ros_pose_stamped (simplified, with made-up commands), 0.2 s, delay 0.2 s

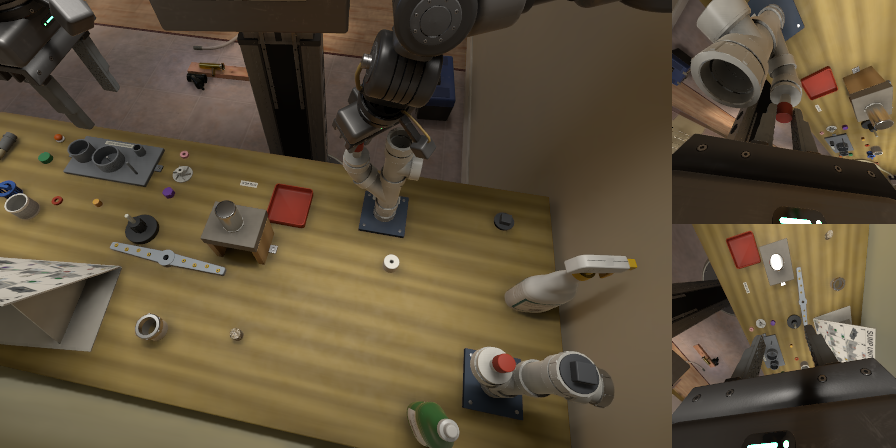R 420 -141 402, 0 0 -100, 98 -18 0, 55. L 346 200 247, -28 -19 -94, 57 -82 0, 21. Base. Camera 746 179 723, -45 -2 -89, -4 100 -1
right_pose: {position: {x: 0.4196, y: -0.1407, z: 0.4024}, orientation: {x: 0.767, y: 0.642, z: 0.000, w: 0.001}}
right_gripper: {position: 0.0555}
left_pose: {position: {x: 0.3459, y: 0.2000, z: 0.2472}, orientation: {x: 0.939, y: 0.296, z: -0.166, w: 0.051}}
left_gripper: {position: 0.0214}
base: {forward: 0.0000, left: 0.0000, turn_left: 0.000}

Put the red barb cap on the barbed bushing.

right_pose: {position: {x: 0.4195, y: -0.1407, z: 0.4023}, orientation: {x: 0.767, y: 0.642, z: 0.000, w: 0.001}}
left_pose: {position: {x: 0.3447, y: 0.2000, z: 0.2319}, orientation: {x: 0.939, y: 0.295, z: -0.167, w: 0.052}}
left_gripper: {position: 0.0097}
